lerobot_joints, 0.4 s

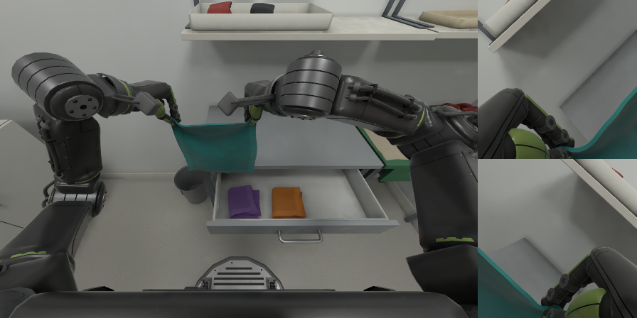R joints 89 31 -66 127 49 -95 70, 453 -31 1026, 30 9 -95, 91 26 32, 0, tips 15 37 125, 24 49 125, 8 51 127, -10 43 56, -22 42 51. L joints 54 32 -16 132 46 -109 31, 456 175 1024, 30 -8 -95, -91 27 -31, 0, tips 15 -38 126, 25 -48 125, 7 -51 126, -10 -43 56, -22 -41 51. Torso joints 315. Base. Head 0 50. Camera 99 1 1279, 64 0 -77, 0 -100 0
{"right_j1.pos": 89.4, "right_j2.pos": 30.7, "right_j3.pos": -66.1, "right_j4.pos": 126.8, "right_j5.pos": 49.2, "right_j6.pos": -94.8, "right_j7.pos": 70.2, "right_grip.pos": 0, "right_thumb_x.pos": 15.1, "right_thumb_y.pos": 36.9, "right_thumb_z.pos": 125.4, "right_index_x.pos": 23.9, "right_index_y.pos": 48.7, "right_index_z.pos": 125.2, "right_middle_x.pos": 7.6, "right_middle_y.pos": 51.3, "right_middle_z.pos": 126.6, "right_ring_x.pos": -10.1, "right_ring_y.pos": 43.2, "right_ring_z.pos": 55.7, "right_little_x.pos": -21.9, "right_little_y.pos": 41.9, "right_little_z.pos": 50.6, "left_j1.pos": 53.7, "left_j2.pos": 31.5, "left_j3.pos": -15.7, "left_j4.pos": 132.1, "left_j5.pos": 45.7, "left_j6.pos": -109.4, "left_j7.pos": 30.8, "left_grip.pos": 0, "left_thumb_x.pos": 15.0, "left_thumb_y.pos": -37.6, "left_thumb_z.pos": 126.0, "left_index_x.pos": 24.9, "left_index_y.pos": -48.0, "left_index_z.pos": 125.0, "left_middle_x.pos": 6.6, "left_middle_y.pos": -51.4, "left_middle_z.pos": 126.2, "left_ring_x.pos": -10.1, "left_ring_y.pos": -43.3, "left_ring_z.pos": 55.8, "left_little_x.pos": -21.7, "left_little_y.pos": -41.3, "left_little_z.pos": 50.7, "t1.pos": 315.0, "forward.pos": 0.0, "left.pos": 0.0, "turn_left.pos": 0.0, "pan.pos": 0.0, "tilt.pos": 49.9}

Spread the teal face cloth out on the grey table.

{"right_j1.pos": 89.5, "right_j2.pos": 30.7, "right_j3.pos": -66.1, "right_j4.pos": 126.8, "right_j5.pos": 49.2, "right_j6.pos": -94.8, "right_j7.pos": 70.2, "right_grip.pos": 0, "right_thumb_x.pos": 16.9, "right_thumb_y.pos": 56.6, "right_thumb_z.pos": 118.5, "right_index_x.pos": 21.6, "right_index_y.pos": 41.2, "right_index_z.pos": 121.7, "right_middle_x.pos": 5.7, "right_middle_y.pos": 41.7, "right_middle_z.pos": 121.8, "right_ring_x.pos": -10.7, "right_ring_y.pos": 42.8, "right_ring_z.pos": 55.2, "right_little_x.pos": -21.4, "right_little_y.pos": 41.9, "right_little_z.pos": 50.6, "left_j1.pos": 53.8, "left_j2.pos": 31.5, "left_j3.pos": -15.7, "left_j4.pos": 132.1, "left_j5.pos": 45.7, "left_j6.pos": -109.4, "left_j7.pos": 30.9, "left_grip.pos": 0, "left_thumb_x.pos": 16.8, "left_thumb_y.pos": -58.4, "left_thumb_z.pos": 119.0, "left_index_x.pos": 21.8, "left_index_y.pos": -40.4, "left_index_z.pos": 122.1, "left_middle_x.pos": 5.6, "left_middle_y.pos": -42.5, "left_middle_z.pos": 121.7, "left_ring_x.pos": -10.2, "left_ring_y.pos": -43.6, "left_ring_z.pos": 55.6, "left_little_x.pos": -20.9, "left_little_y.pos": -40.5, "left_little_z.pos": 51.2, "t1.pos": 315.0, "forward.pos": 0.0, "left.pos": -0.1, "turn_left.pos": 0.0, "pan.pos": 0.0, "tilt.pos": 49.8}
